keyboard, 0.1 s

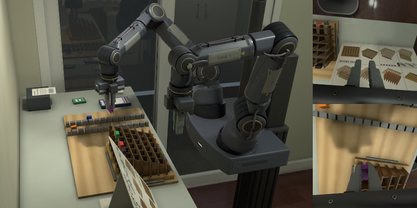R -162 798 1468, 0 100 0, 86 0 51, 12. L 90 642 1052, 0 100 0, 28 0 -96, 14. Base. Camera 987, 2 47 88, 100 -4 0

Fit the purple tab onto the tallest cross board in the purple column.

R> d7 s26 e3 x12
